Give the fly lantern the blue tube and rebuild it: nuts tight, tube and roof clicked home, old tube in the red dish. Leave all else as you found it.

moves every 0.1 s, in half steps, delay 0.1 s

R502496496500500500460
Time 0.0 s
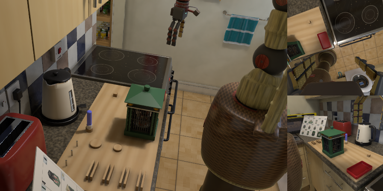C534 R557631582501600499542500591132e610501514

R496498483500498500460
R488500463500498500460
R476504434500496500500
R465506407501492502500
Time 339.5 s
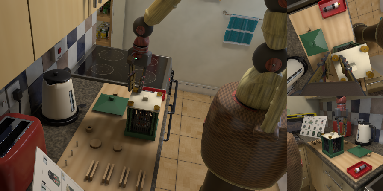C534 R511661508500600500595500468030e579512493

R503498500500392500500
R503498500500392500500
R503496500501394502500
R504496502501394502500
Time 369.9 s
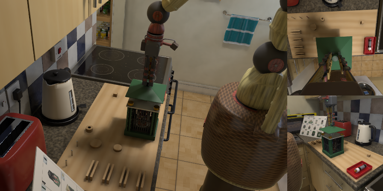C534 R523642493500600501516499599024e600501485

R503520503
R503520503
R504520499
R504520499
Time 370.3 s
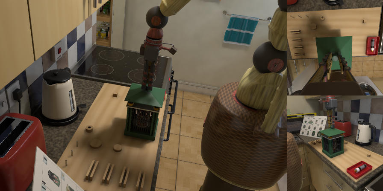C534 R522647493500600499517501599024e596502485

R506526501
R507534502
R507540502
R507540502
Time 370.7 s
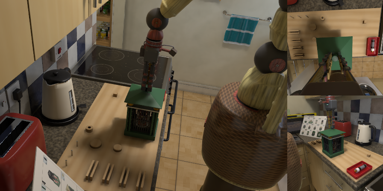C534 R522647492499600500516500599024e595503485

hold
hold
R507528502
R507516502
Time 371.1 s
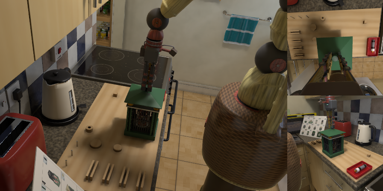C534 R522647492499600500516500599024e594503485

R507504502
R507492502
R507490502
hold
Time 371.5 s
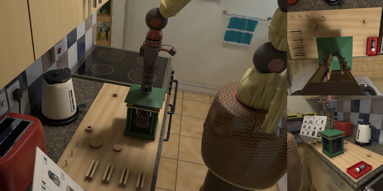C534 R522647492500600500516500599024e595503485

hold
R507492502
R507494502
hold
R507496502
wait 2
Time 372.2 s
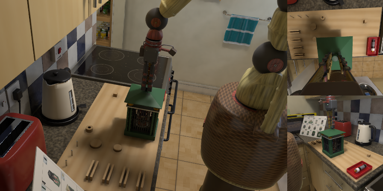C534 R522647492500600500516500599024e596503485

R507496502500500500522
hold
hold
hold
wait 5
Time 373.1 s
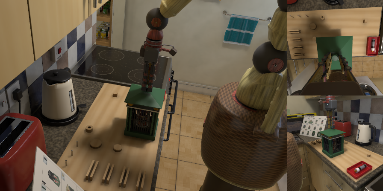C534 R523647493500600500516500599031e596503485

hold
hold
hold
hold
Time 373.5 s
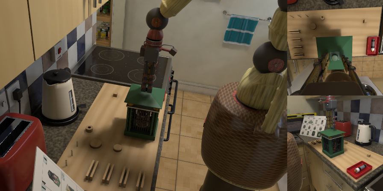C534 R522647493500600500516500599046e596503485

hold
R504480502
R506462501
R516442500
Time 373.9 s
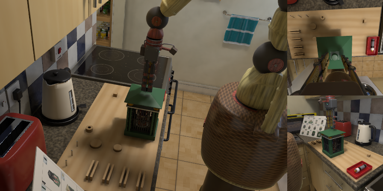C534 R522645493500600500516500599046e597502485

R533436496
R553440492
R566454489
R562470490
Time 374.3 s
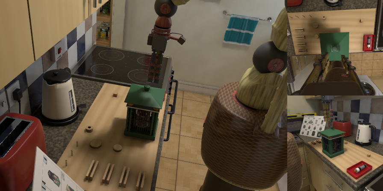C534 R530633491499600500516500599046e609497484

R545480494
R522490498
hold
R503498500
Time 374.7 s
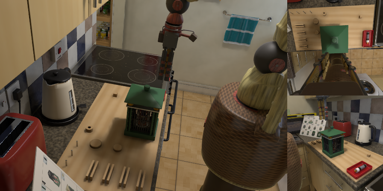C534 R537630490499600500516500599046e619495482

hold
hold
hold
hold
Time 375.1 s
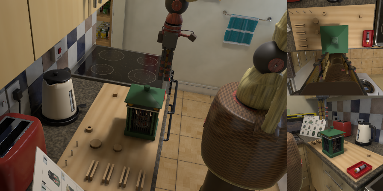C534 R537630490500600500516500599046e619495482

hold
hold
hold
hold
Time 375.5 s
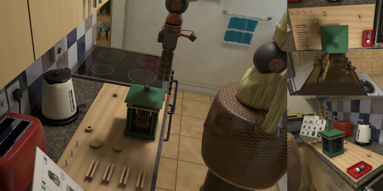C534 R537630490500600500516500599046e619495482

hold
hold
hold
hold
hold
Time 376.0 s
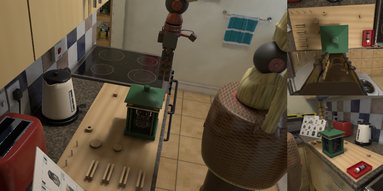C534 R537630490500600500516500599046e619495482

hold
hold
hold
hold
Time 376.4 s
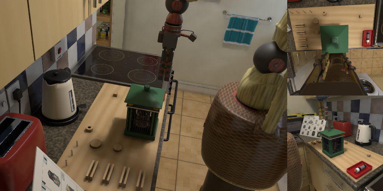C534 R537630490500600500516500599046e619495482

done
